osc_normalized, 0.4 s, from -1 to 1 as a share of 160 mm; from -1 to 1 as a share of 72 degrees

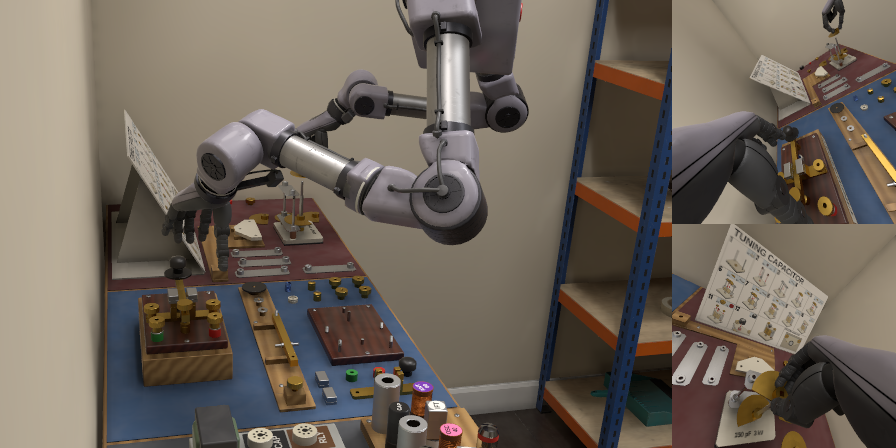R 335 -337 180, 5 0 -100, 100 -2 5, 13, tips 15 32 124, 22 60 125, 5 59 125, -12 43 56, -28 40 51. L 369 288 210, 3 -4 -100, -64 77 -5, 96, tips 15 12 123, 26 -105 124, 5 -106 125, -16 -106 122, -40 -102 103. Base. Camera -25 1492 721, 14 -93 -34, -98 -17 5

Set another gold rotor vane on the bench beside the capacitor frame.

[-0.241, 0.340, -0.145, 0.002, -0.001, 0.106, 1.00, 0.000, 0.000, 0.000, 0.000, 0.000, 0.000, 0.000, 0.000, 0.000, 0.000, 0.000, 0.000, 0.000, 0.000, 0.000, 0.000, 0.000, 0.000, 0.000, 0.000, 0.000, -1.00, 0.000, 0.000, 0.000, 0.000, 0.000, 0.000, 0.000, 0.000, 0.000, 0.000, 0.000, 0.000, 0.000, 0.000, 0.000, 0.000, 0.000, 0.000]
